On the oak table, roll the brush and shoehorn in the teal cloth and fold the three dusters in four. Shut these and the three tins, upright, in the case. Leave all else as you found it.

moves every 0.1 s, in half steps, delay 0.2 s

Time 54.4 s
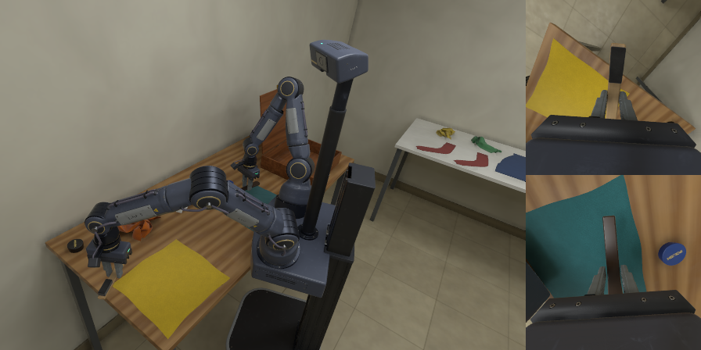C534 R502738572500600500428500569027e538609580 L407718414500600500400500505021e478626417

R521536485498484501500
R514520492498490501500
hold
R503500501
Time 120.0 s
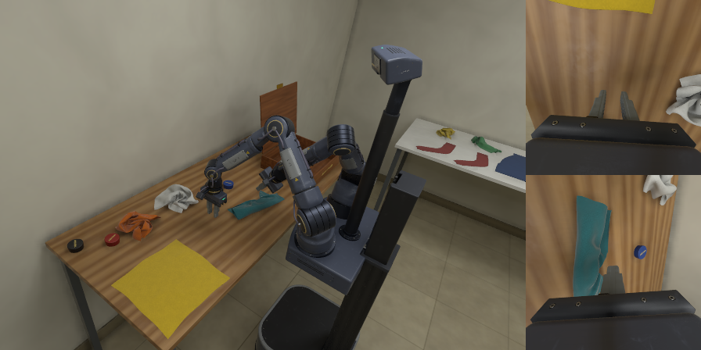C534 R516729563452581533432441544000e580622507 L468736517500600500418500557026e527625513

R506502527494492485500e492440722 L517500534500508500500
R506496527494492485500e504472678 L518500531500508500500
R510502524493490483500 L520502530500508500500
R511510531491488477500 L523504540500510500500
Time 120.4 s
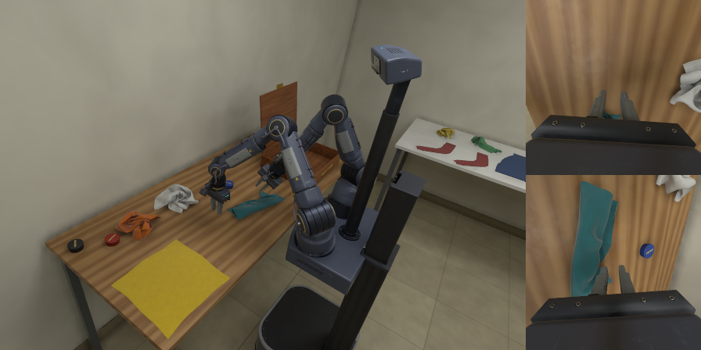C534 R516730568459587528425450543025e578611539 L471737524500600500421500561026e529625515

R512514541490486471500 L527506551500512500500
R515516547486482469500 L530508556500514500500e522512526
R514518545487480470500 L529510555500516500500e522514529
R513524543487476473500 L529512550500518500500
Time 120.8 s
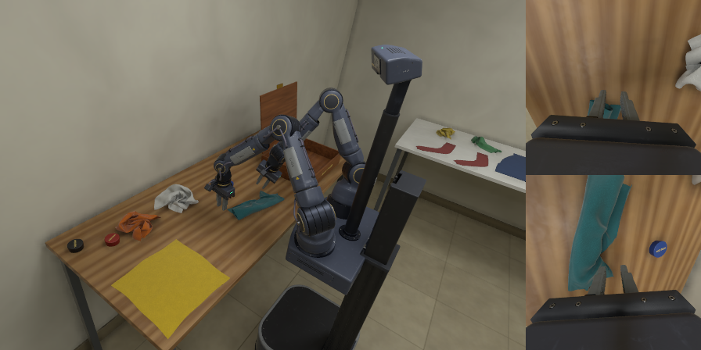C534 R519732576473595518414468539026e579613569 L476738533500600500426500567026e532626518

R512530541488472475500 L528514548500518500500
R511534540490474478500 L526516545500516500500
R508532534490478483500 L523514540500514500500
R506528527492482486500 L517512529500512500500
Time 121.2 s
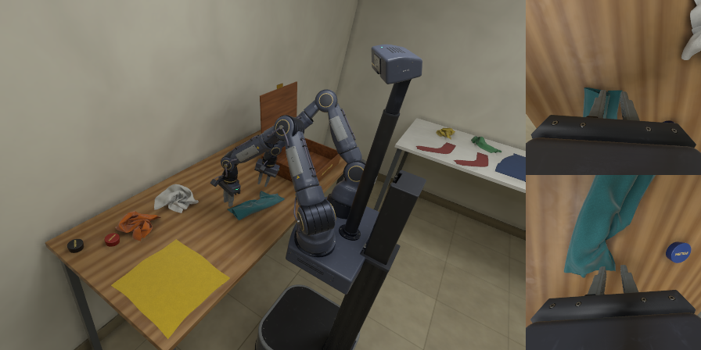C534 R521738585490599506404489524026e580621589 L482741545500600500435500576026e536629523

R507522519496486489500 L512508521501510502500
R502510508 L508504509
hold
R502498499500500500500
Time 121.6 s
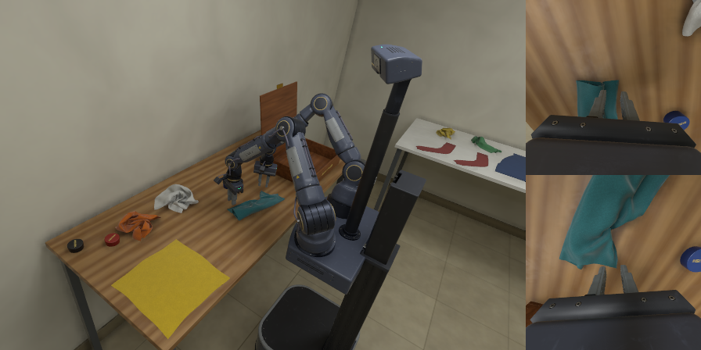C534 R522744591500600500401500513026e578630598 L486744551499600500442500581026e538631526

hold
hold
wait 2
R501498497
hold
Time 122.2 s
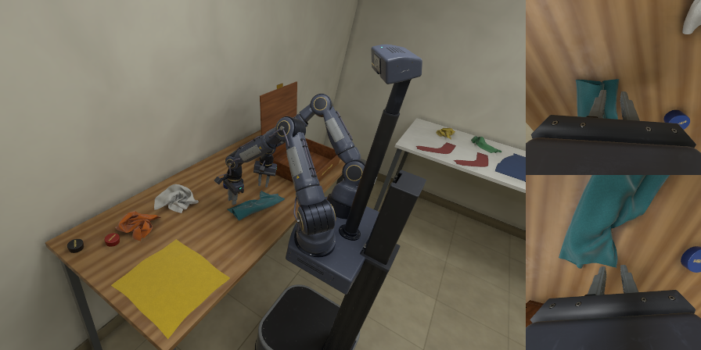C534 R522744591500600500401500513026e578630598 L486744551499600500442500581026e538631526

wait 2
R501506497 L502506499
R500512496 L500514500
R500520496 L500520500e493520511
R501526497 L501524502e493522511
R501528497 L503526501502500499500e490522510
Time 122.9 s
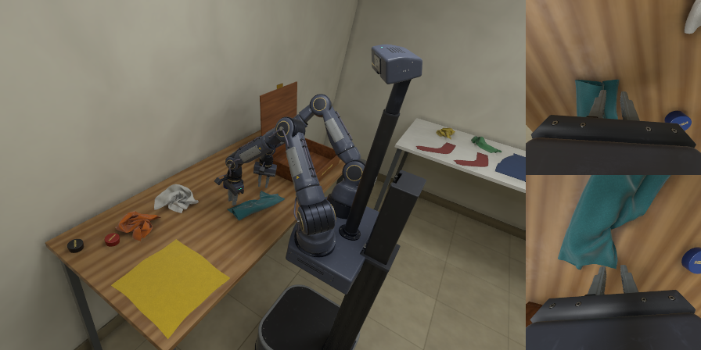C534 R522746590500600500401500513026e576631598 L486746551499600500442500581026e537633527

R500526496 L503526501e488520511
R500524496 L501526502e488520511
R499522498 L502522503500500500500e489518509
R501518497 L503518501
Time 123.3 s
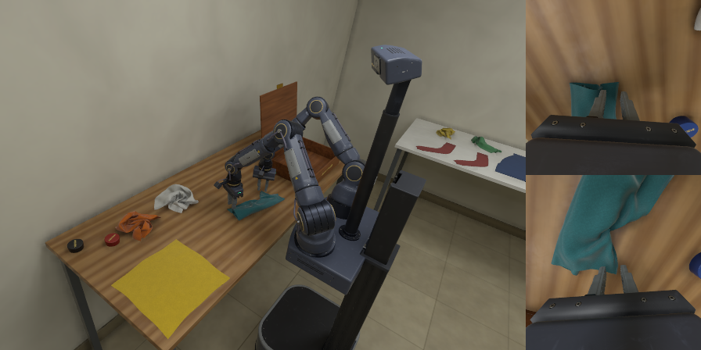C534 R522751590500600500401500513026e574634598 L486751552500600500442500581026e536636529

R501510497501500502500 L502512499
R501504497
hold
hold
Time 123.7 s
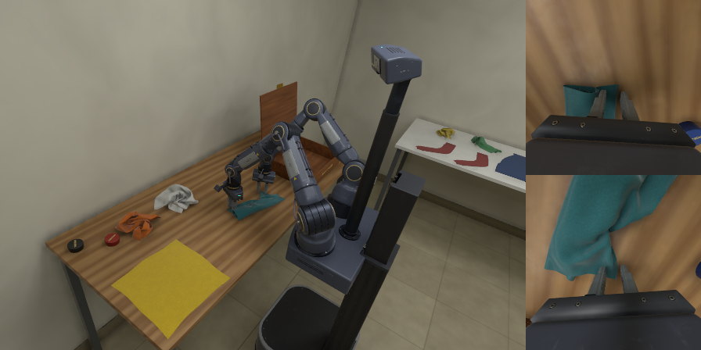C534 R522755590500600500401500513026e571636598 L486755552500600500442500581026e535639530

hold
R501502497 L502500499
R501504497 L502504499
R502504499
R502504499502500499496 L501504497500500500496
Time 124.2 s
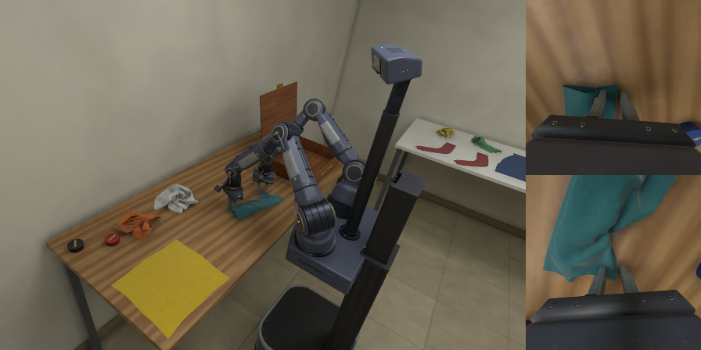C534 R522756590500600500401500513026e571636598 L486756552500600500442500581026e535639530

L501506497
R503504498500500500494 L502504496500500500494
R504504500 L502504496
R504504500500500500494 L502504496500500500494
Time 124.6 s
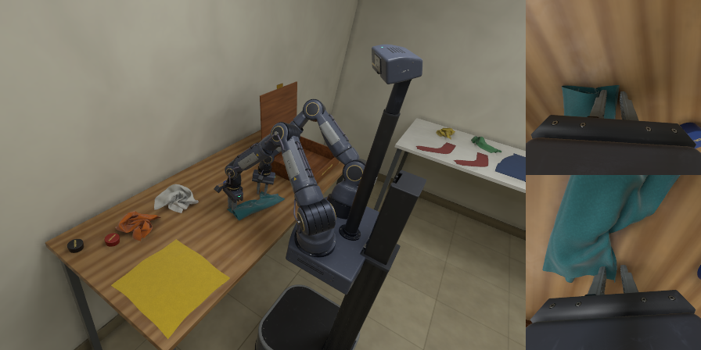C534 R522756590500600501401500513021e571637598 L486756552500600500442500581020e534639530

L504504495
R503504498501500502495 L502504496500500500495
R506504499 L504504495
R505502497498500501497 L502504496500500500497
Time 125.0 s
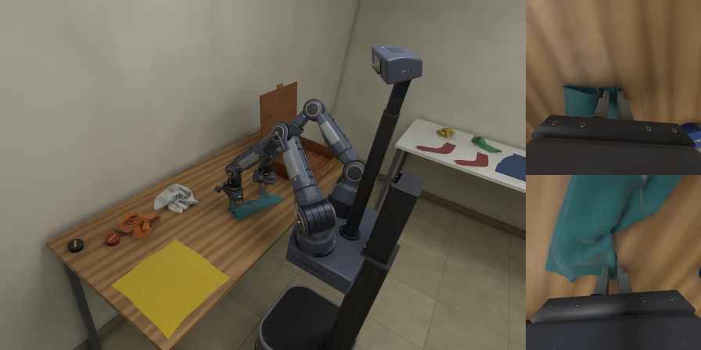C534 R522756590500600501401500513009e571637598 L486756552500600500441500581009e534639530

R506504499 L504504495
R503504498500500500497 L502504496502500499497
R506504499 L504504495
L503504494
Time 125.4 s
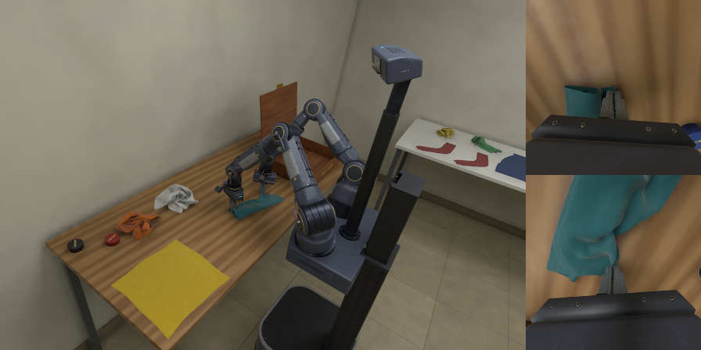C534 R523756590500600500401500513002e571636598 L487756551500600500441500581002e535639530

R506504499500500500504 L503504494500500500504
hold
hold
hold
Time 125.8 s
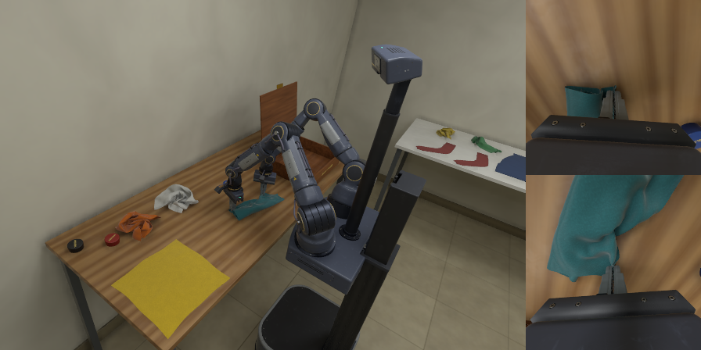C534 R523756590499600500401499513002e572636598 L487756551500600500442500581002e534638530

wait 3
R504502500499504498500 L502502499
R508500502499510498500 L498500501
R509496504500516500500 L498496504500498500500
R510490506500518500500 L496490505
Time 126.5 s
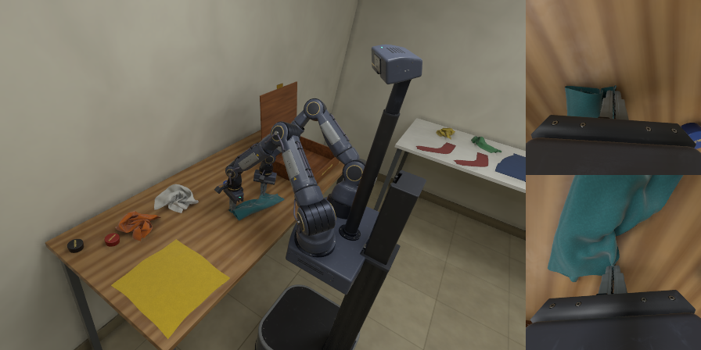C534 R523756590500600500401500515002e572636598 L487756551500600500442500581002e534638530

R511486503500520500500 L498486504500498500500
R511484503502522499500 L498482501498498501500
R513482502502522499500 L500482500
R513480502499520498500 L499480498500498500500
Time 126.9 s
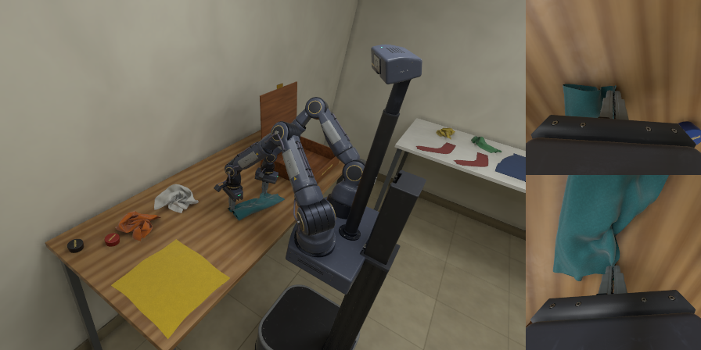C534 R525754591500600500404500528002e573634598 L486754552501600500440500580002e535638530

R513478502499520498500 L499478498500496500500
R514476501500522500500 L502476496
R518470499500522500500 L506472494500496500500
R520468498500520500500 L509468492
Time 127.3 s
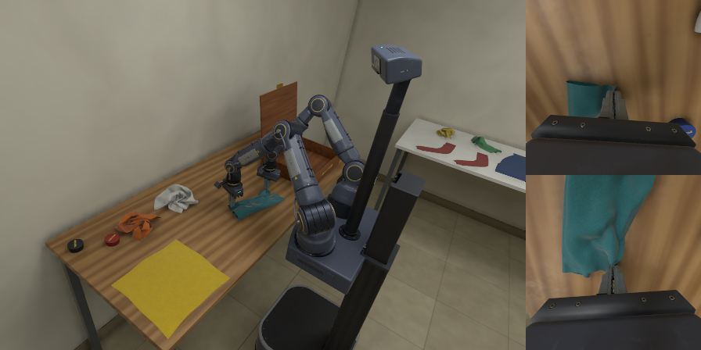C534 R528749592501600500411500545002e577629596 L486749552500600499439501579002e537635529

R523466496500520500500 L511464491500496500500
R524464493500522500500 L511462487e522478490
R526464489500522500500 L514464485500496500500
R527466487500520500500 L516468484
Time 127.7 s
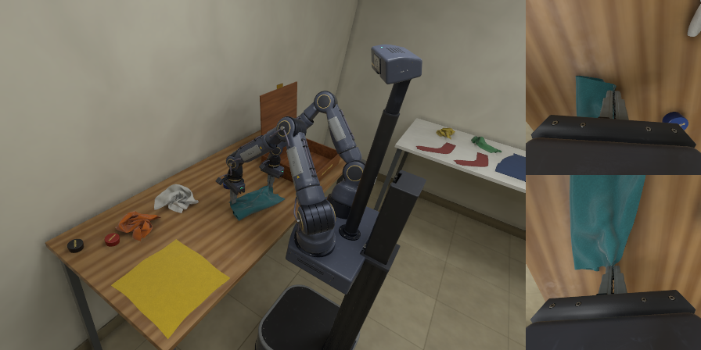C534 R532743591500600500417500556002e581625594 L487743551500600499437501577002e539631527

R528470484500516500500 L518472480500498500500
R529472478501514497500 L523474475500498500500
R533476469501514497500 L530474469
R539478464500512500500 L535476461
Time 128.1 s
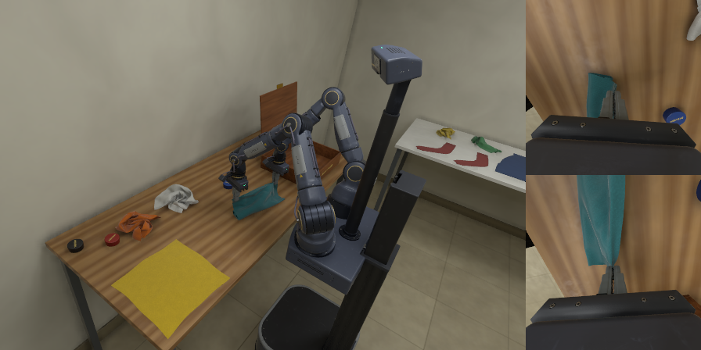C534 R538736588501600500427500568002e589617590 L491736547500600500435500576002e544624522

R540480461500510500500 L536480458e528472477
R538484462500508500500 L536484458
R531488466500506500500 L531488466500498500500
R523490475500504500500 L523492475
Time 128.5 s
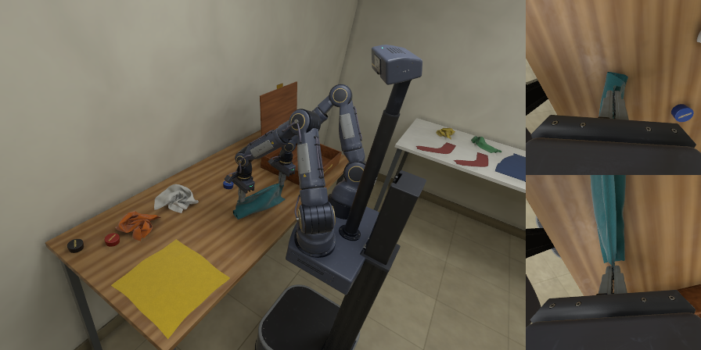C534 R545732581501600500432500573002e593613587 L498732539500600500435500576002e549619518

R513494486 L512496484
hold
hold
hold
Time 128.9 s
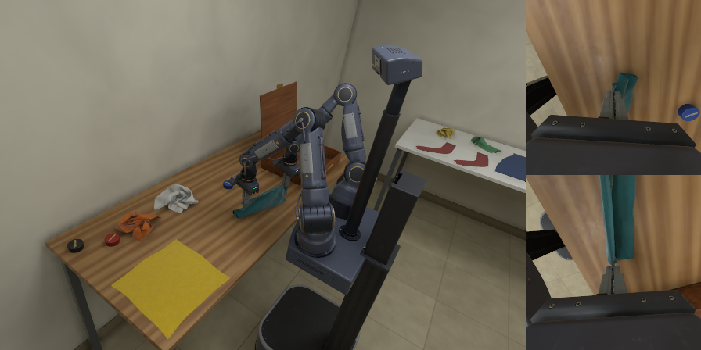C534 R549730577500600500434500575002e597610584 L502731535500600500434500576002e552615514

hold
hold
hold
hold
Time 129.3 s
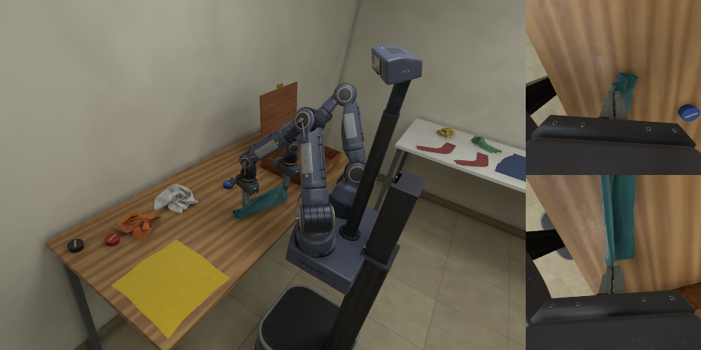C534 R549730577501600500434500575002e597610584 L502731535500600500434500576002e552615514

hold
R494494506499500498500 L496494505497500499500
R487488514496502498500 L489488513496500498500
R482486520496502498500 L481484523496500498500
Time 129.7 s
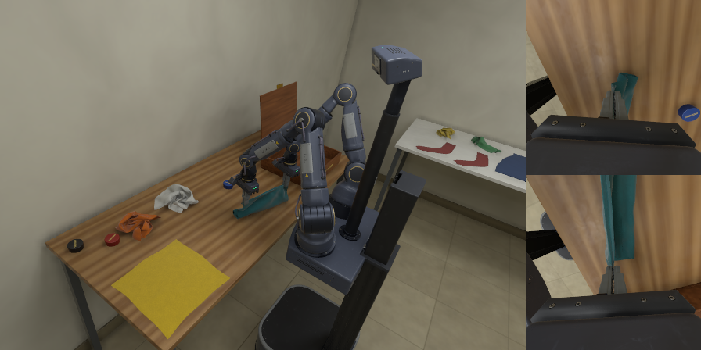C534 R549730577501600500434501575002e597610584 L501730536500600499434501576002e552616514

R477486525495500496500 L476484526495500496500
R474488527495500496500 L474488527495500496500
R473492529495502496500 L475492528495498496500e484526528
R475498528495502496500 L477498527495498496500e483530531
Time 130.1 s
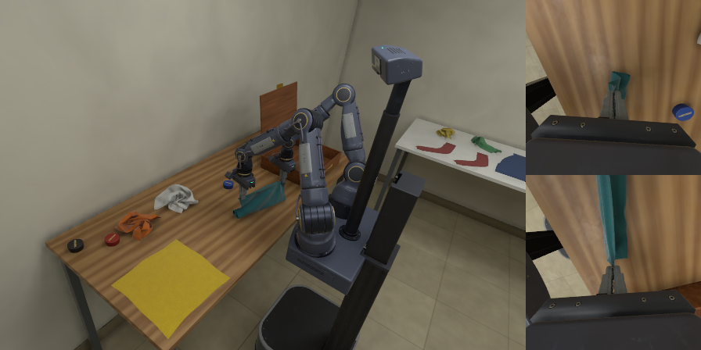C534 R544728582503600496434505575002e597612586 L497728540503600496435505575002e550618516

R477504527495500496500 L475504528495500496500
R475510528495500496500 L475512528495500496500
R474516527495500496500 L474518527495500496500
R476522526495500496500 L476522526495500496500
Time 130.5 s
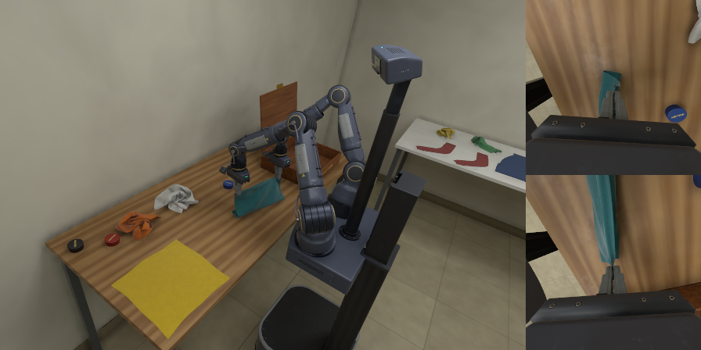C534 R538728589507599492435511575002e591616591 L491728548507599492434511575002e545625523

R477524525495500496500 L477524525495500496500
R479524524496500498500 L480526521495500496500
R482526520496500498500 L482526520497500495500
R483530519498500497500 L482530520498500497500
